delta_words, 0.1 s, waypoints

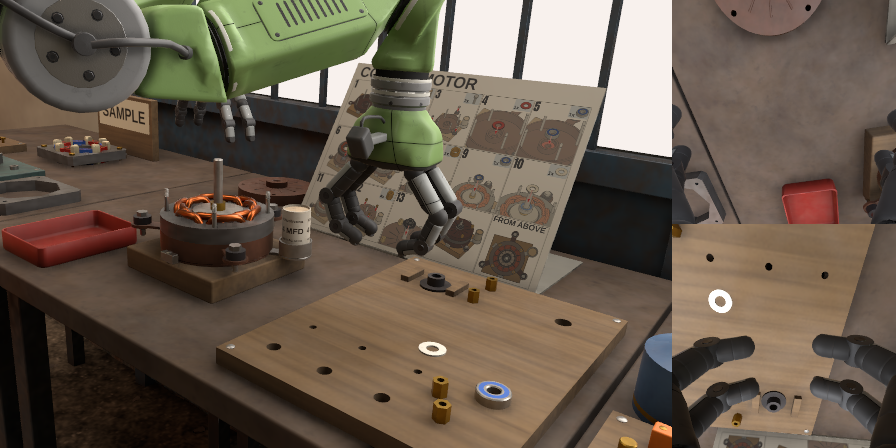R 66 222 637, -1 100 0, -87 -1 48, 40, tips 19 -28 131, 18 28 131, -18 28 131, -18 -28 131. L -201 184 1080, 0 100 0, 65 0 -76, 126, tips 19 87 139, 18 -86 139, -18 -86 139, -18 86 139. Base. Camera 307, 2 30 95, 100 -6 0

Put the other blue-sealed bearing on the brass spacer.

R right 36 down 14 near 48 cw 1 tipright 1 open 1t500500500i500500500m500500500r500500500 L away 1 tipaway 0 close 1t500501499i500500500m500500500r500500500 B500500500
